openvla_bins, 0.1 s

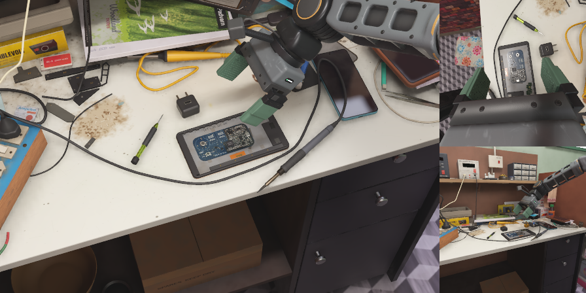R 34 -86 1091, -66 61 43, -36 -77 53, 94. Camera 978, 0 -56 -83

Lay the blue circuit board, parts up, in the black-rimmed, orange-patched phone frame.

done
